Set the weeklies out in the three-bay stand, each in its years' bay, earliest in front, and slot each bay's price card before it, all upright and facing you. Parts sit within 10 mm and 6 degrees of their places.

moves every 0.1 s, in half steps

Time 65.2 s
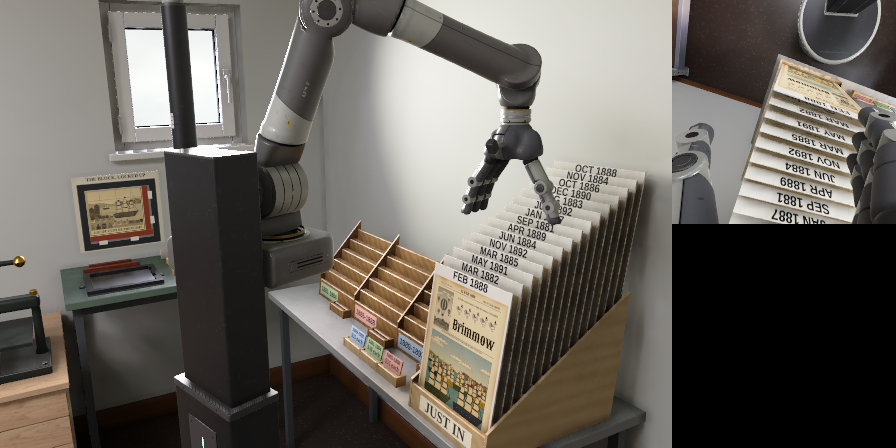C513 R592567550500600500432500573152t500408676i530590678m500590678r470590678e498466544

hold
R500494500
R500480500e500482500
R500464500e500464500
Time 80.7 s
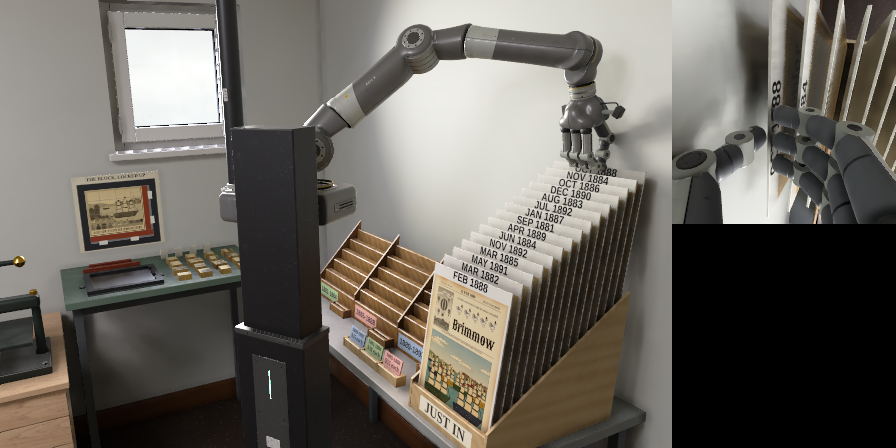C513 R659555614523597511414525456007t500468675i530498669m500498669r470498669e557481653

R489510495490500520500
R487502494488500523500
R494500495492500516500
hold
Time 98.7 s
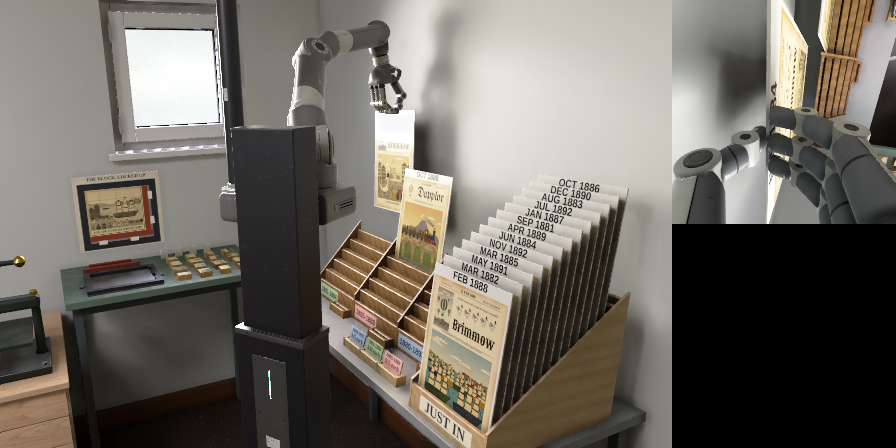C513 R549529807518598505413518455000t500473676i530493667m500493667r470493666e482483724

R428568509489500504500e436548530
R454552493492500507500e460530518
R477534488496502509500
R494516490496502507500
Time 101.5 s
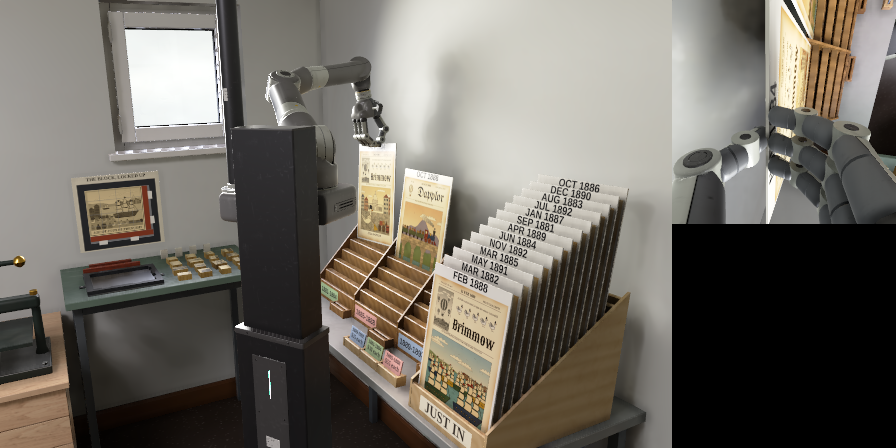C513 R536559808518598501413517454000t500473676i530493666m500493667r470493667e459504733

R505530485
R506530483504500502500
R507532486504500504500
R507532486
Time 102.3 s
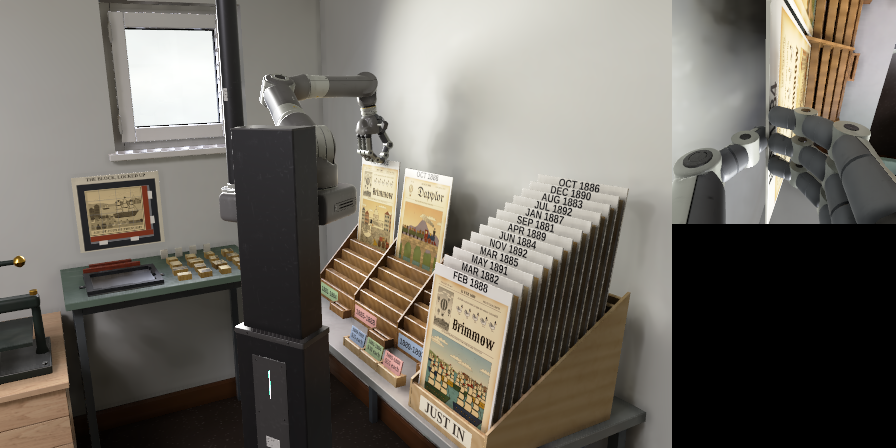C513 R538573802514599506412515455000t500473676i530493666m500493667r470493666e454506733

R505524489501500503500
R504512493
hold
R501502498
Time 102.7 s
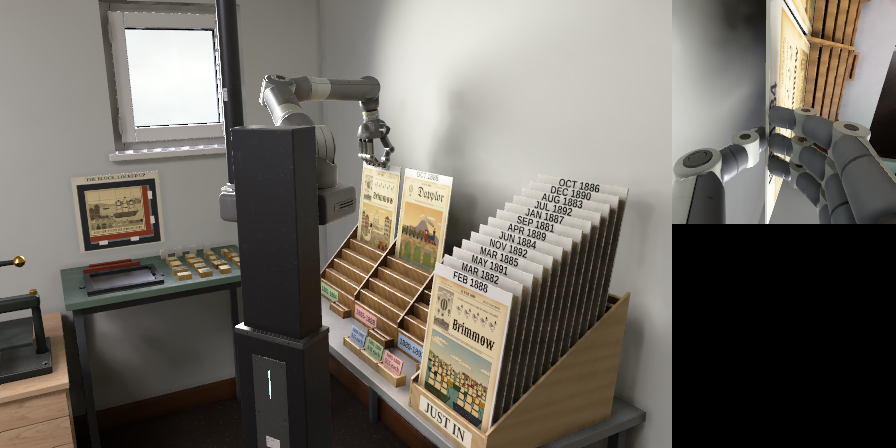C513 R539576801513599506412514455000t500473676i530493666m500493666r470493666e455507733

R500502500
Rt500504498i500507506m500507506r500507506
Rt500482499i500510506m500510506r500510506
Ri500512507m500512507r500512507
Rt500482499i500511506m500511506r500511506
R500500500t500492500i500503503m500503503r500503503
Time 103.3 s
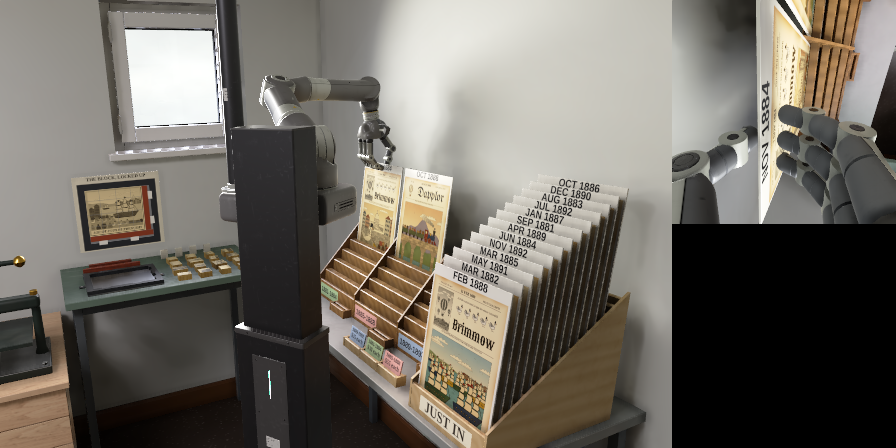C513 R539576801513599506412514455023t500458675i530504673m500504673r470504673e454507733

Rt500501501i500498500m500498500r500499500
Rt500505501i500496498m500496498r500496498
hold
Rm500499498
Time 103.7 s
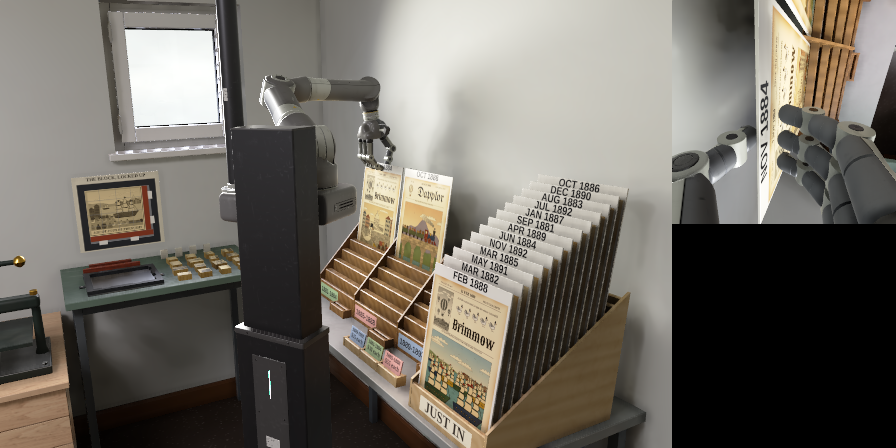C513 R539576801513599506412514455020t500459676i530503673m500503673r470503673e454507733

Ri500499499m500499499r500499499
Rt500501500
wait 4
R498500499
hold
hold
hold
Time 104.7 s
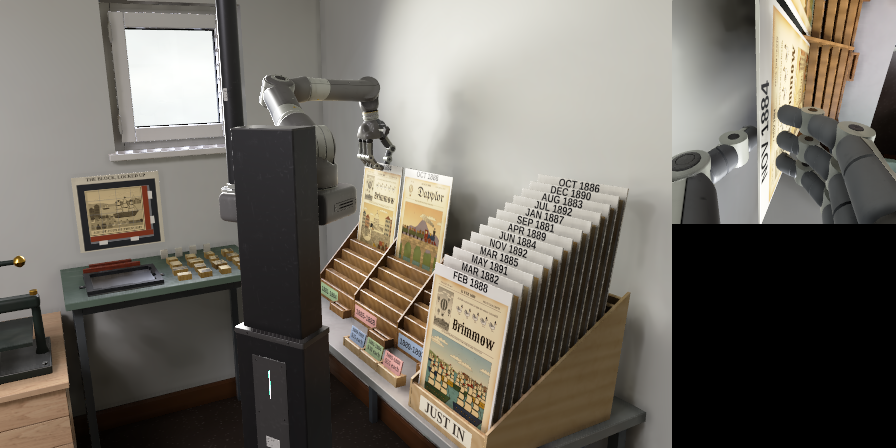C513 R539576801513599506412514455018t500461676i530502672m500502672r470502672e454507733

R504482502
R506466501
R512462490
R520464474
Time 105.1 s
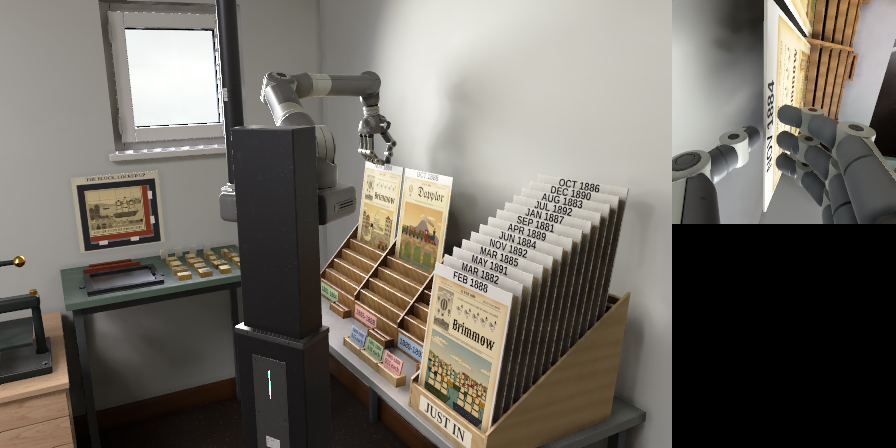C513 R540571800513599506412514455018t500461676i530502672m500502672r470502672e456504733

R530468448499500502500
R544468426
R555468409
R560468398499500502500
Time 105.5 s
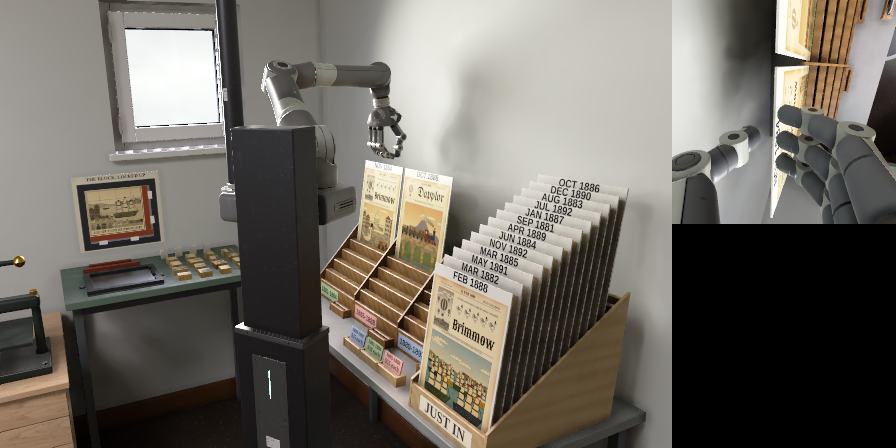C513 R549564785512599506412514455018t500461676i530502672m500502672r470502672e457495728

R559470395
R562470394
R562472394
R562474394
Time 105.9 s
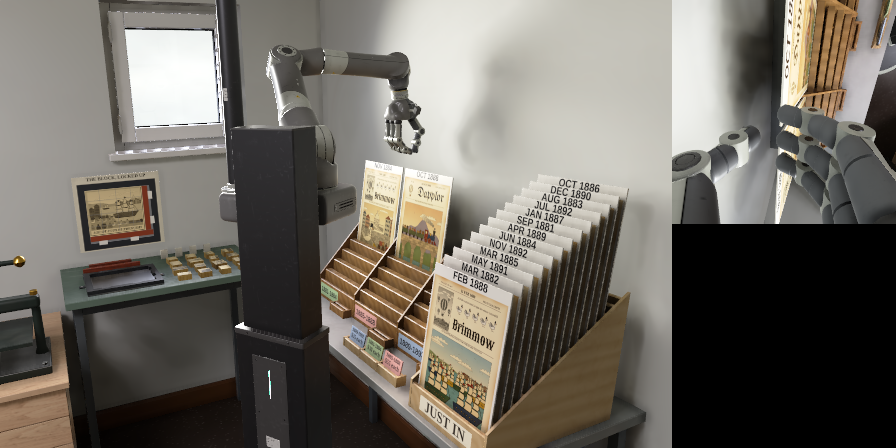C513 R562557762511599507412513455018t500461676i530502672m500502672r470502672e463484723

R563474393497502501500
R562476394
R563480393497500501500
R563482393
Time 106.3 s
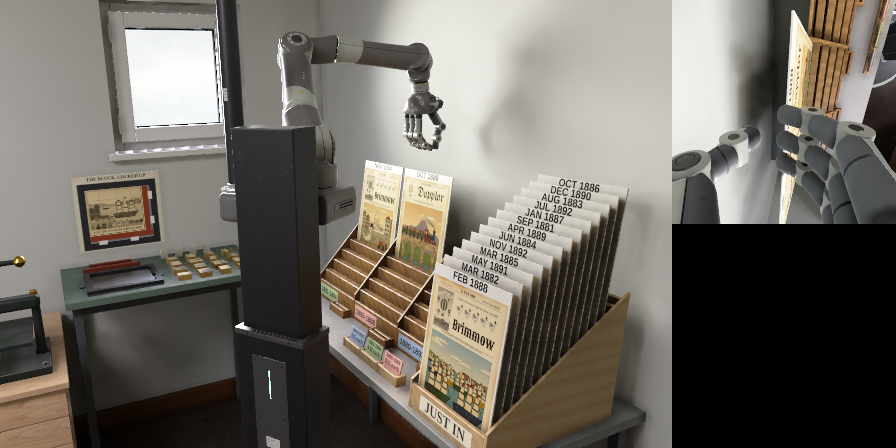C513 R576552738510599506411512455018t500461676i530502672m500502672r470502672e472476717

R563484393
R563484393
R563484393
R562482394
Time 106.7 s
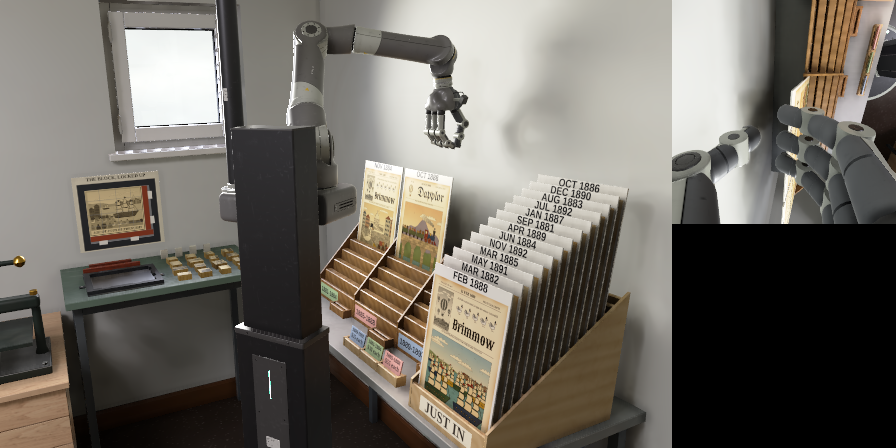C513 R590548715510599506411511455018t500461676i530502672m500502672r470502672e485469711

R562484394
R563486393
R563486391497500501500
R563486393
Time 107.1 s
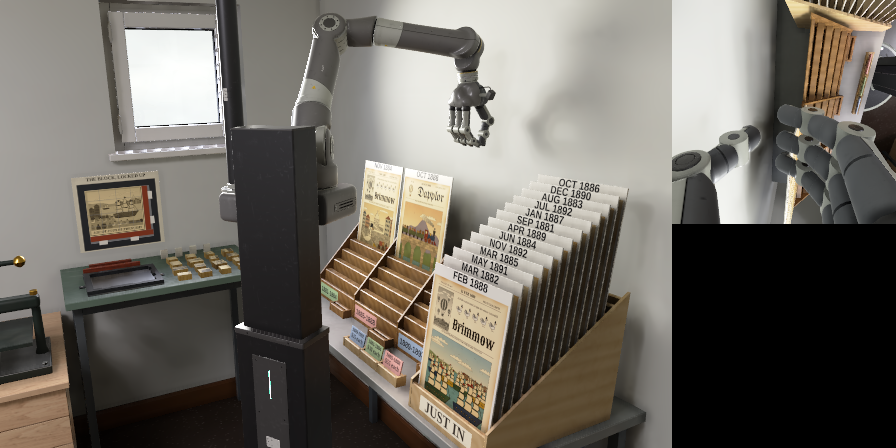C513 R602546694509599505411511455018t500461676i530502672m500502672r470502672e501466704

R563488393
R562486394
R562484394
R563484393
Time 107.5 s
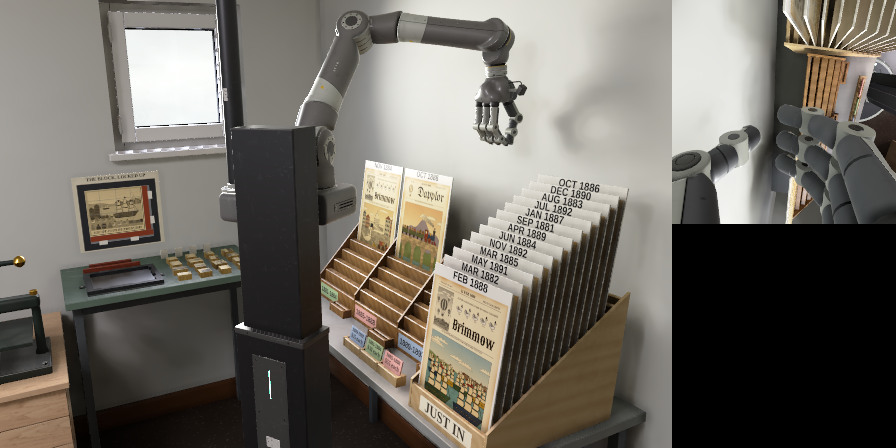C513 R618542667509600505411510455018t500461676i530502672m500502672r470502672e519466695

R563486393
R563488393
R561496392500502500500
R559504391
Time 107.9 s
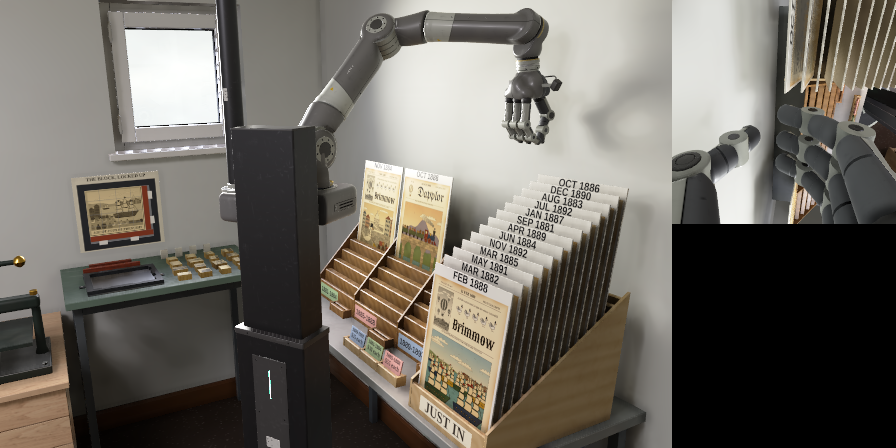C513 R632540643508600504411509455018t500461676i530502672m500502672r470502672e537470682

R557516390
R555528394
R551540398
R546550404498500499500
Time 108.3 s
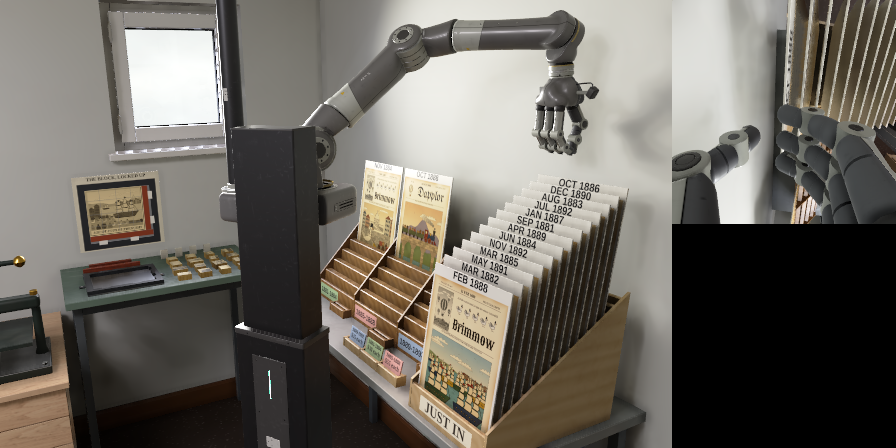C513 R644545619507600505411509455018t500461676i530502672m500502672r470502672e554480667

R529558428
R514562453
R503554481
R497544496
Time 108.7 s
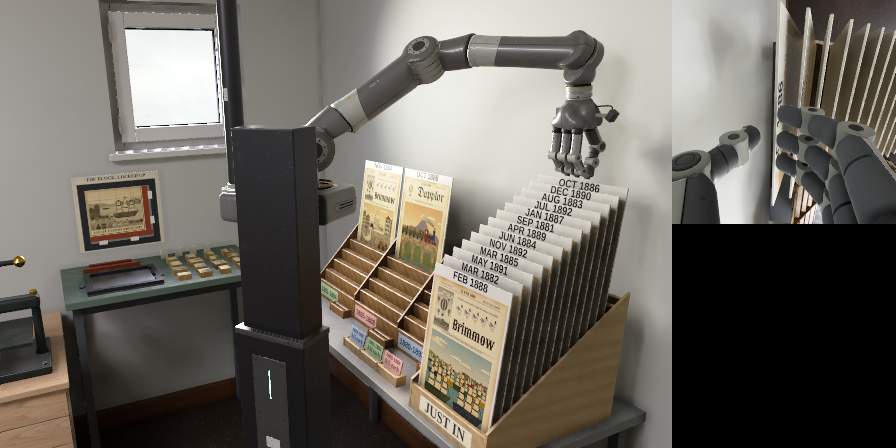C513 R648558607507600504411508455018t500461676i530502672m500502672r470502672e562487660

R497534501
R497526501
R498514499
R499504502
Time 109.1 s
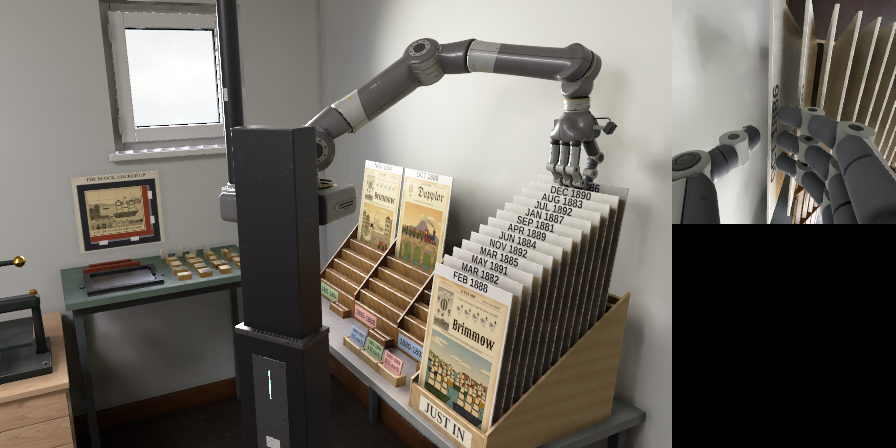C513 R648564607508600504411509455018t500461676i530502672m500502672r470502672e562488661

hold
hold
Rt500512500i500493494m500492494r500492494
Rt500520499i500486491m500486491r500486491
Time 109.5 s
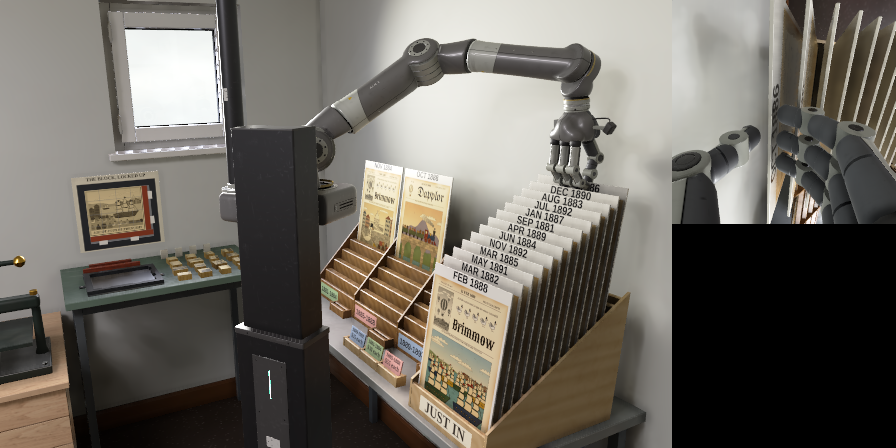C513 R648564607508600504411509455015t500462676i530501671m500501671r470501671e562488662

Rt500525494i500486491m500486491r500486491
Rt500525493i500486490m500486490r500486490
Rt500527490i500486490m500486490r500486490
Rt500527489
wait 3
R504480502
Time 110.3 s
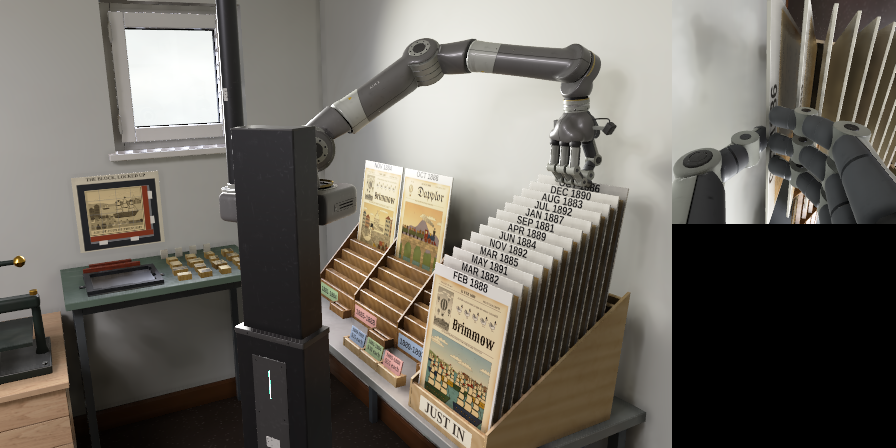C513 R648564607508600504411509455000t500473676i530494667m500494667r470494667e562488662

R507460504
R507440504
R505430503
R507424504
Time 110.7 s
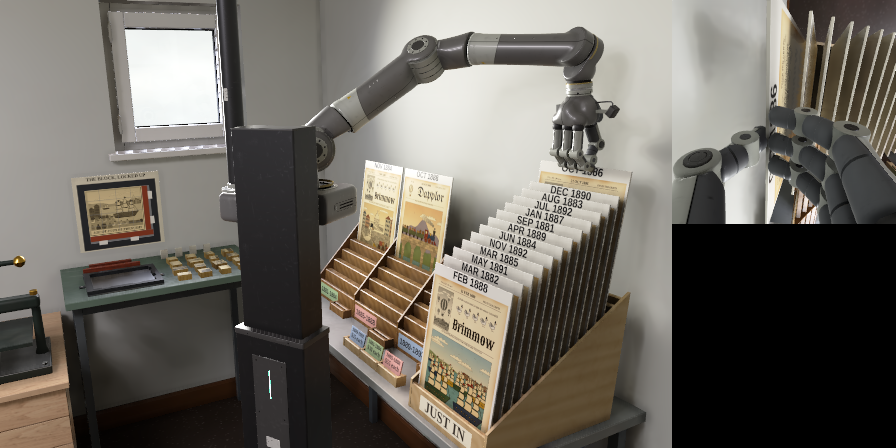C513 R649553608508600504411509455000t500473676i530493666m500493667r470493667e561486659

R508424506
R505434516
R498446530
R488452556501500498500
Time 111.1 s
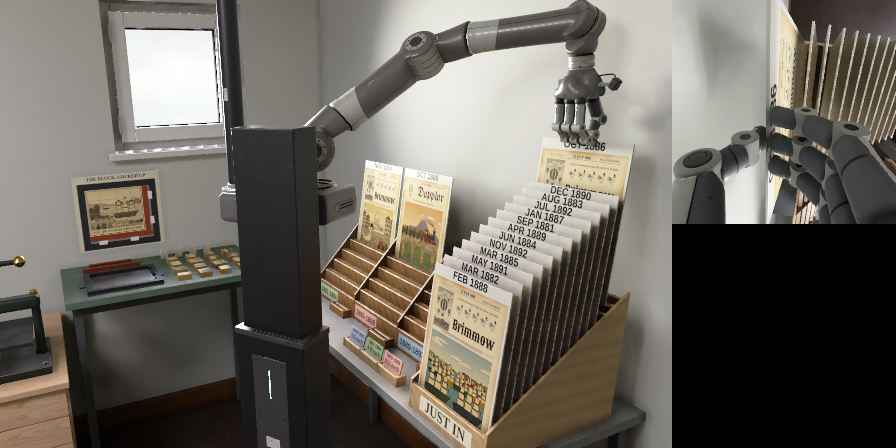C513 R650540610508600504411509455000t500473676i530493666m500493667r470493667e559484657

R479454583
R469454603501500498500
R464458612e447466570
R459466614502500501500
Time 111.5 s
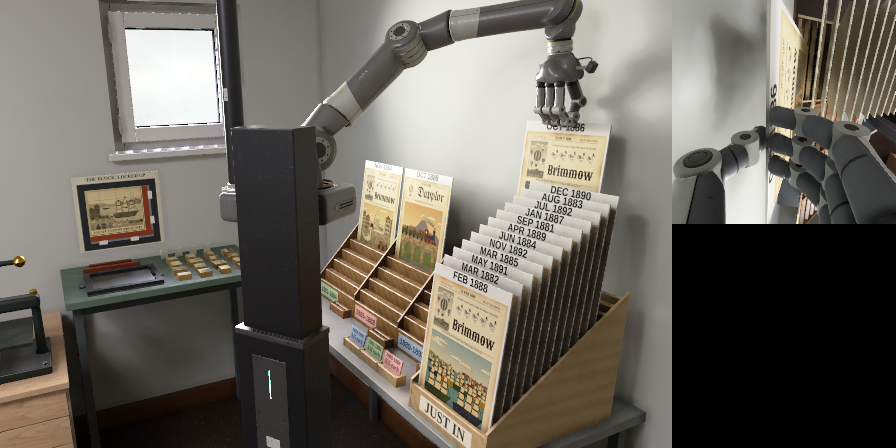C513 R644529633510599504411511455000t500473676i530493666m500493667r470493667e549475670

R456476615503500499500
R449488611
R442498607501500498500
R437512596e415466545
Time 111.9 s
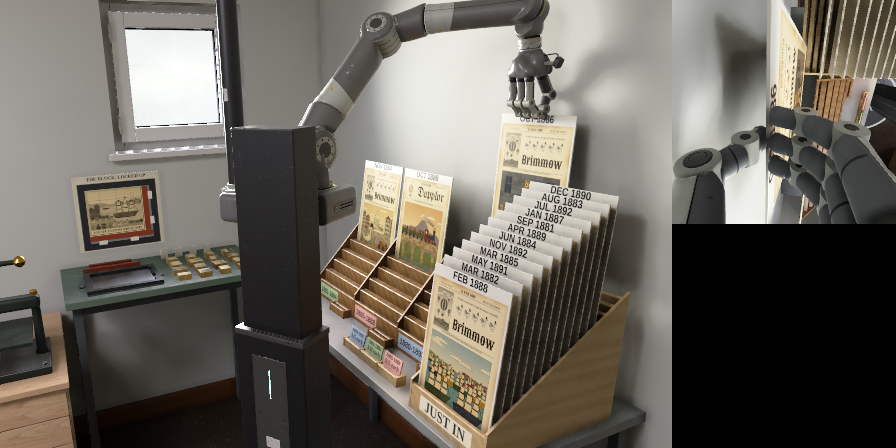C513 R633526657512599506411513456000t500473676i530493666m500493667r470493667e532468684

R431522584
R421528564500498504500
R409528544498498508500
R404526530496500507500
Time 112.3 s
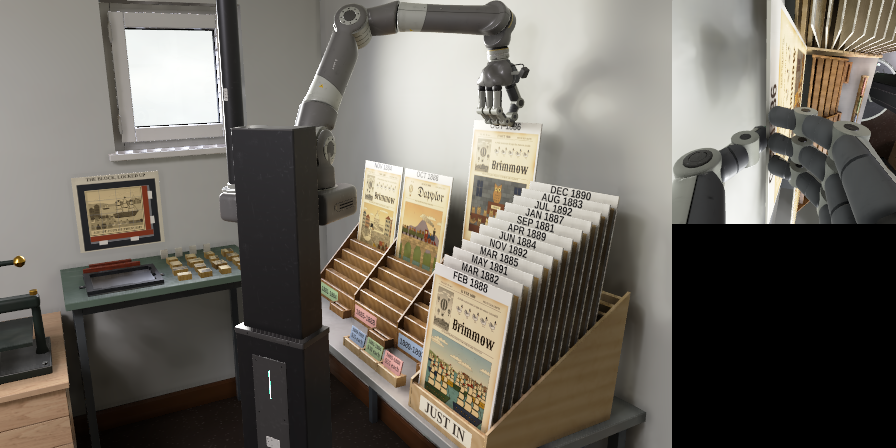C513 R616532672510599505411512455000t500473676i530493666m500493667r470493667e512461690

R407524525496500507500
R412522523496500507500
R422522530e433494513
R429522539e439516546
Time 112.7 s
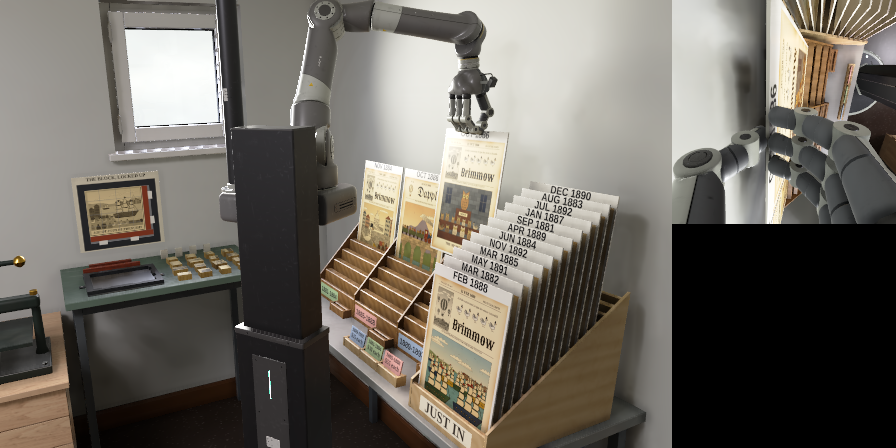C513 R597538678507600503411508455000t500473676i530493666m500493667r470493667e495457692

R432522547e439536572
R426524559500500500500e428538567
R419528569503500499500
R416530574
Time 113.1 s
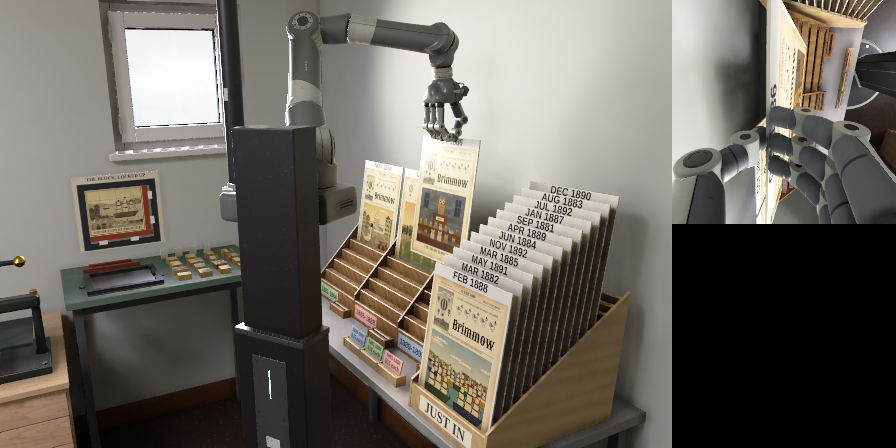C513 R582543689508600504411509455000t500473676i530493666m500493667r470493667e477465705

R417532581500500500500
R419540587e411548531
R420548588e416550525
R424554585498500499500e420558527
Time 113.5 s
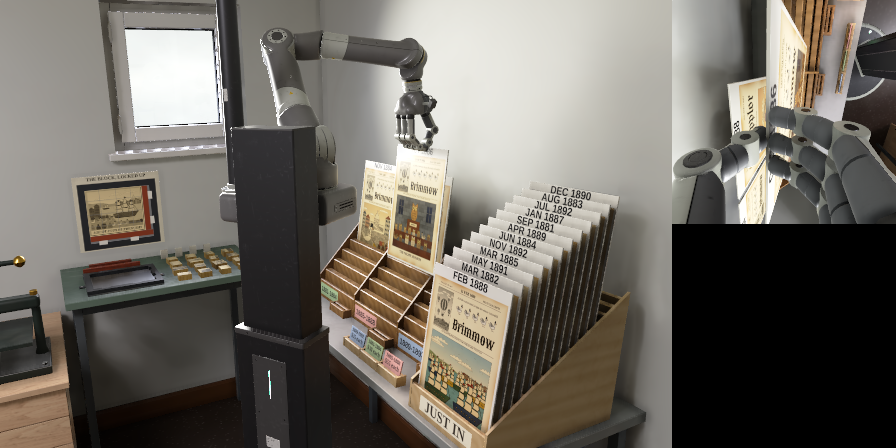C513 R562553709509599504411510455000t500473676i530493666m500493667r470493667e457476713

R428556585495500497500e420566527
R434560579493498496500e428570524
R443562565493498496500e439566519
R461556543496500498500
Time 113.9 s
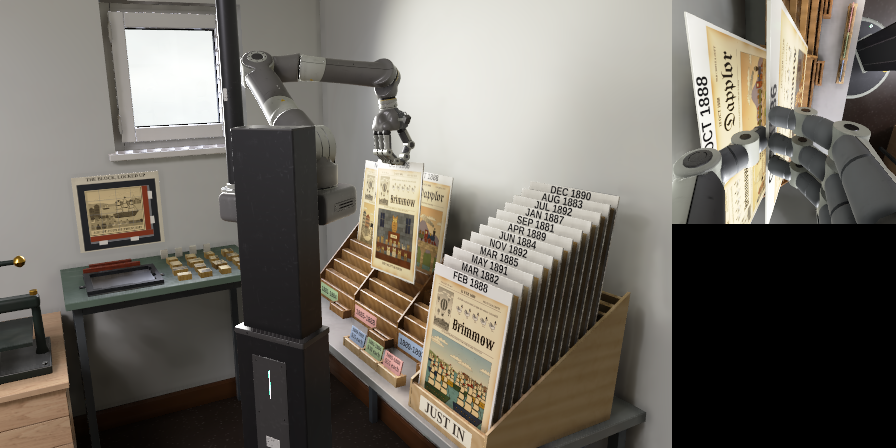C513 R547566726513599498412510454000t500473676i530493666m500493667r470493666e440491718

R480546521
R492528507500500500500
hold
hold
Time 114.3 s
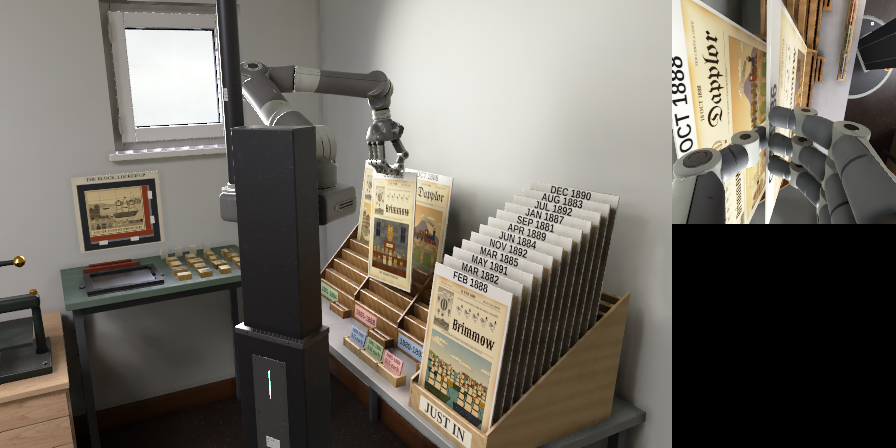C513 R544573729513599497412511455000t500473676i530493666m500493667r470493666e437497720

R501498498
hold
hold
R498518499
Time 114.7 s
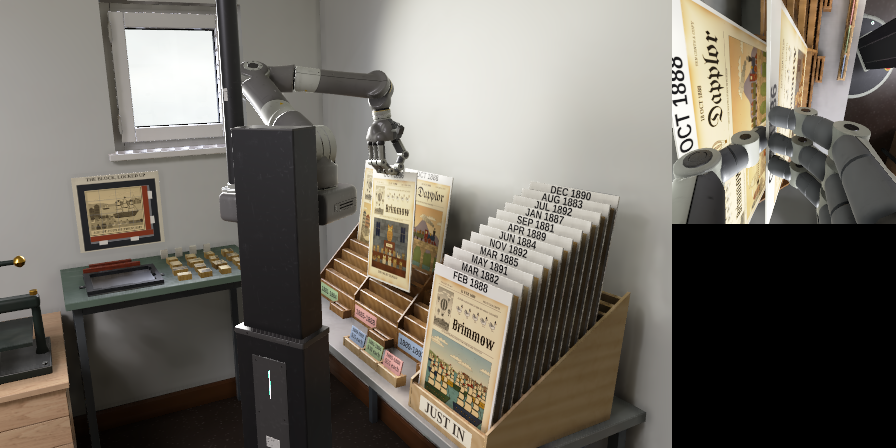C513 R544573729513599498412511455000t500473676i530493666m500493667r470493666e437497720

R498536499
R497536501
R497528505
R493516510501500498500
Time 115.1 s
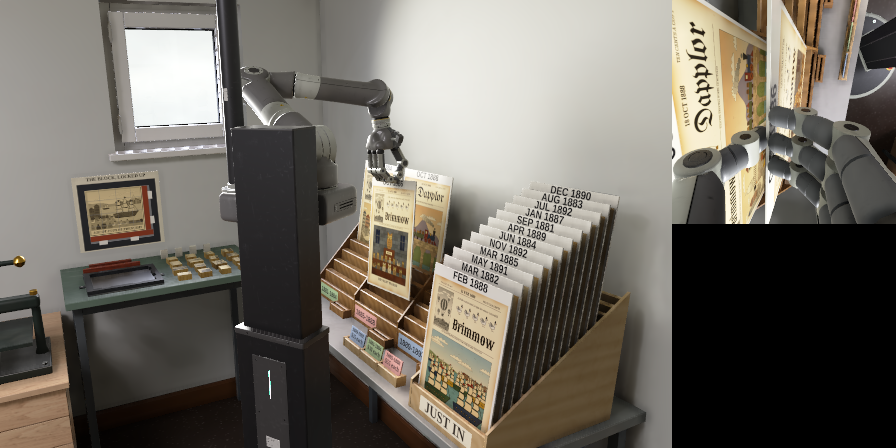C513 R544580730513599497412510454000t500473676i530493666m500493667r470493666e437501722

R491504513502500496500
R495506511503498495500
R498514504505500494500
R501522498505500494500
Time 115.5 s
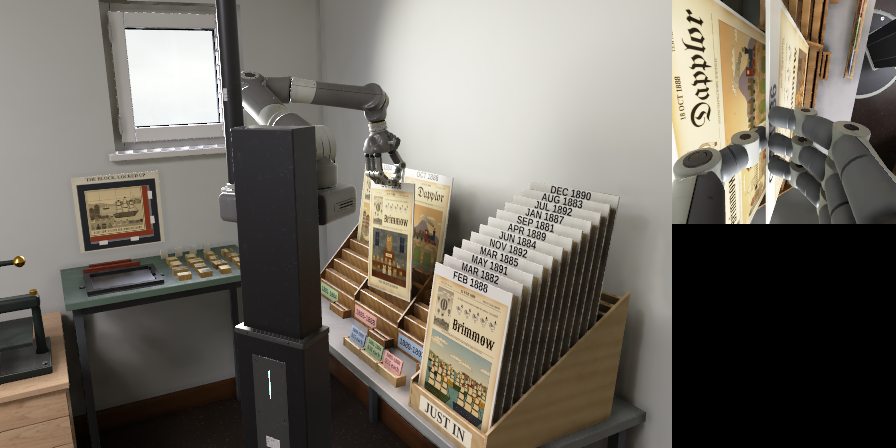C513 R542582732516599499412514454000t500473676i530493666m500493667r470493667e433505722

R501526494504500496500
R504528488505500498500
R505528485506500501500
R506530483505500503500
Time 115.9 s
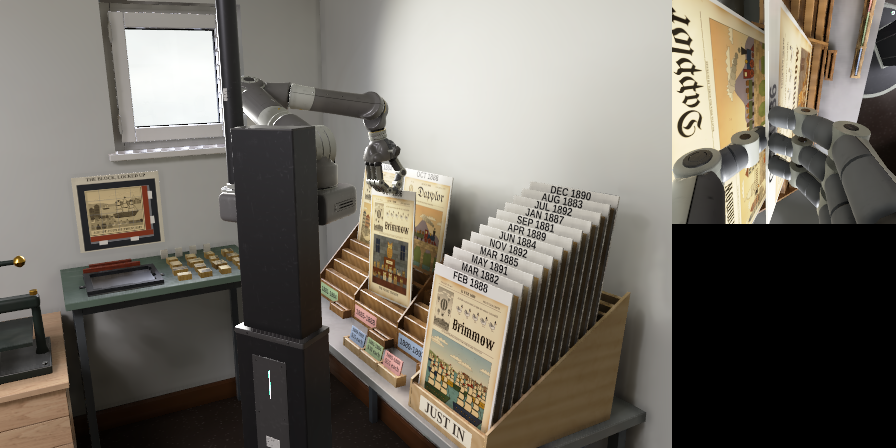C513 R543589730518598503412517455000t500473676i530493666m500493667r470493667e433508723

R507530486
R506532487503500504500
R506532487503500504500
R509530487503500504500
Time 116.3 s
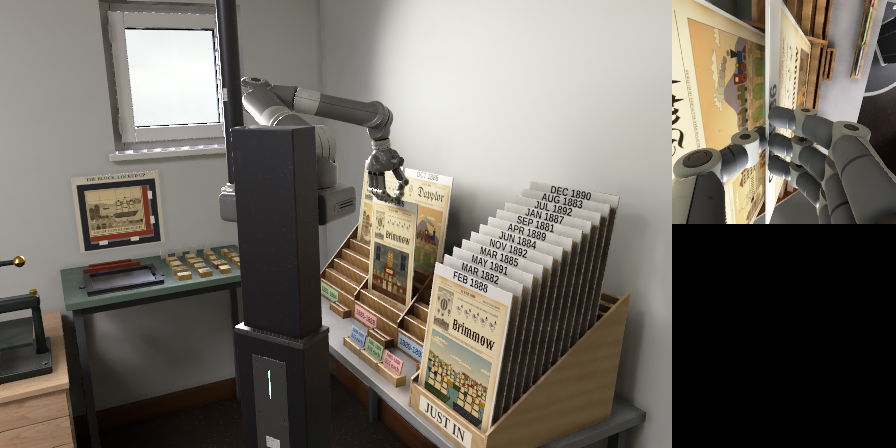C513 R544597727515599505412516455000t500473676i530493666m500493667r470493667e437508726

R507528486503500504500
R505526489
R504522491501500503500
R504512493
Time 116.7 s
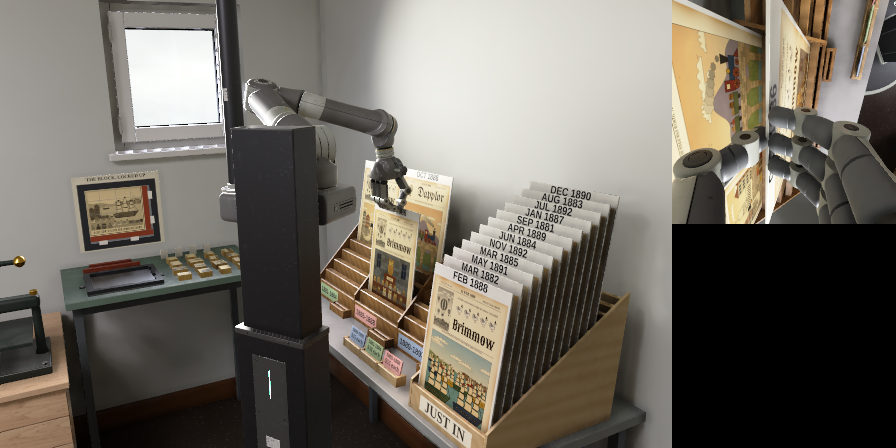C513 R546603724512599506412514455000t500473676i530493666m500493667r470493666e442509729

hold
hold
hold
R500502500t500482499i500508506m500508506r500508506
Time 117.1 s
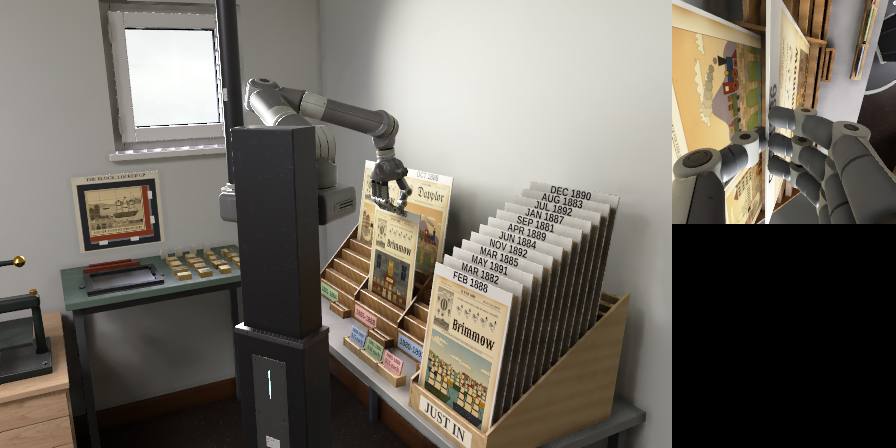C513 R546603724512599506412514455000t500473676i530493666m500493666r470493666e443509730

Ri500511507m500511507r500511507
Rt500482499i500514508m500514508r500514508
Rt500487500i500510506m500510506r500510506
Rt500499500i500501501m500501501r500501501
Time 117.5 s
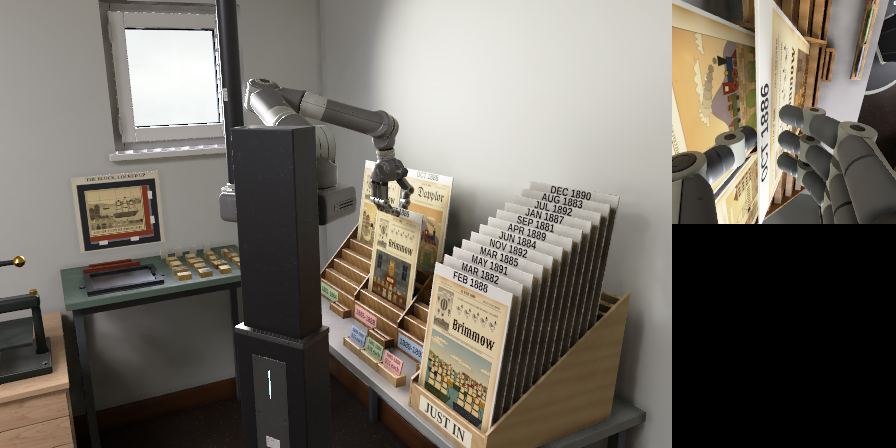C513 R546603724512599506412514455023t500457675i530504673m500504673r470504673e443509730

Rt500504501i500497499m500497499r500497499
Rt500506501
Ri500498498m500498498r500498498
Ri500499499
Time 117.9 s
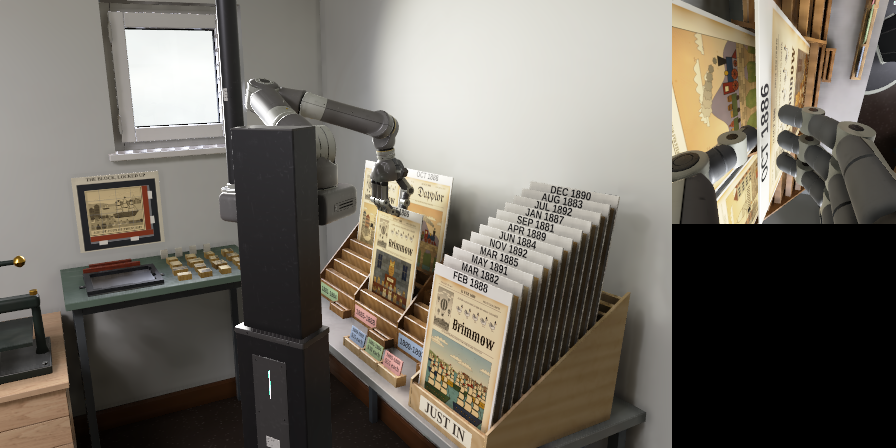C513 R546603724512599506412514455020t500459676i530503673m500503673r470503673e443509730

Rt500502500
Rt500501500
hold
R500498500
R502482501
R506464501
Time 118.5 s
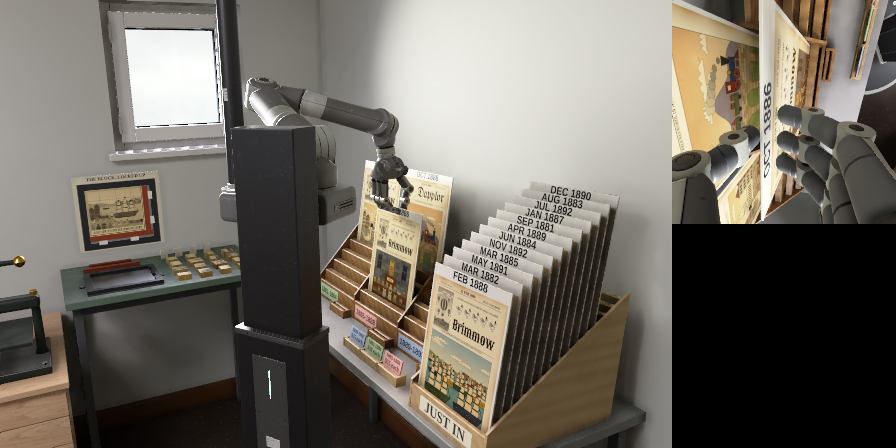C513 R546601724512599506412514455018t500461676i530502672m500502672r470502672e443508729

R512446495
R517434484
R533426461499500502500
R553422439
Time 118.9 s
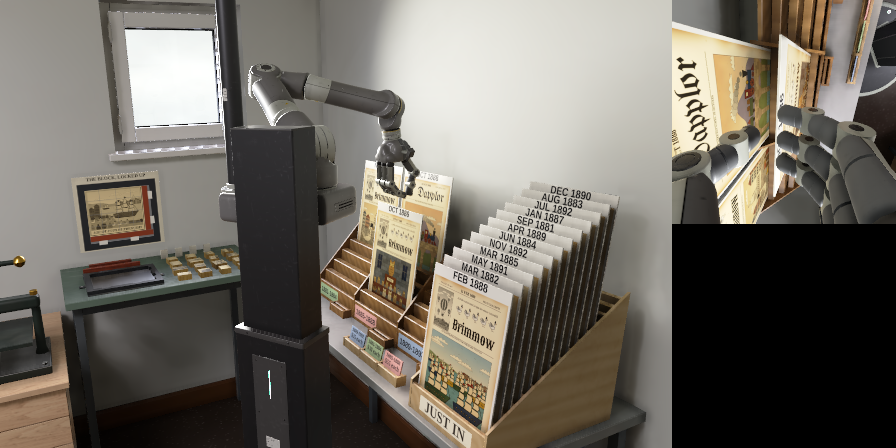C513 R552585718512599506412514455018t500461676i530502672m500502672r470502672e446498726

R567426424499500502500
R571432417498500504500e588428481
R573442411e594434478
R577450409e597444477
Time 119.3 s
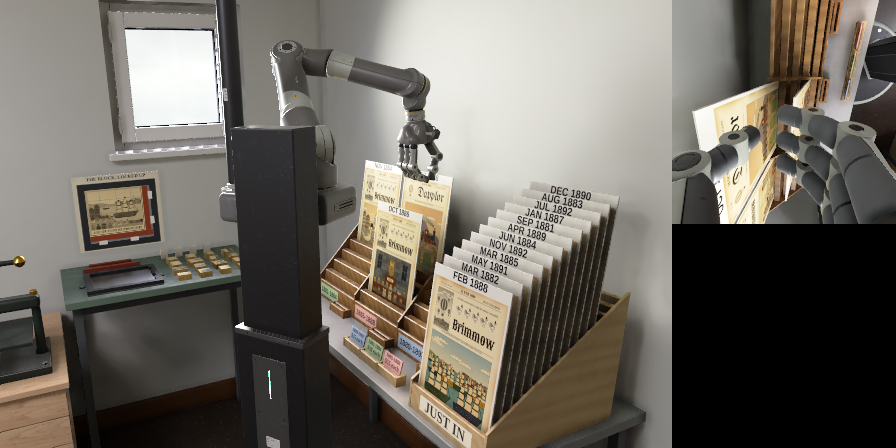C513 R566573702510599506411512455018t500461676i530502672m500502672r470502672e465483722

R578458407e598452473
R578462407e599458467
R579464405497500501500e599464462
R579464405
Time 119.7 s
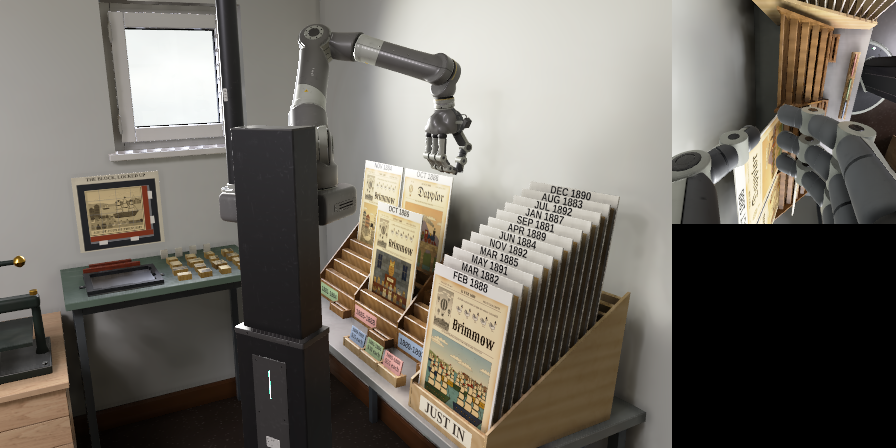C513 R583564681509599505411511455018t500461676i530502672m500502672r470502672e488472714

R580464406
R578464407
R575466408
R573468411
